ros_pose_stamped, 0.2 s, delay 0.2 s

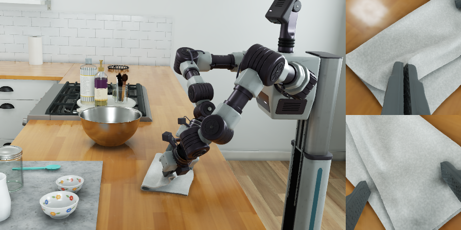R 486 192 931, 48 52 -71, 74 -67 1, 104. L 548 358 952, 28 -63 -72, -91 -41 1, 4. Camera 681 1612 1510, -11 -96 -27, -99 10 5
right_pose: {position: {x: 0.4859, y: 0.1920, z: 0.9307}, orientation: {x: -0.843, y: -0.377, z: -0.352, w: 0.152}}
right_gripper: {position: 0.1036}
left_pose: {position: {x: 0.5477, y: 0.3581, z: 0.9524}, orientation: {x: 0.779, y: -0.503, z: 0.312, w: 0.206}}
left_gripper: {position: 0.0036}

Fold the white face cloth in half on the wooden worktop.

right_pose: {position: {x: 0.4891, y: 0.1850, z: 0.9288}, orientation: {x: -0.845, y: -0.376, z: -0.350, w: 0.151}}
right_gripper: {position: 0.1038}
left_pose: {position: {x: 0.5495, y: 0.3525, z: 0.9522}, orientation: {x: 0.779, y: -0.503, z: 0.313, w: 0.205}}
left_gripper: {position: 0.0000}
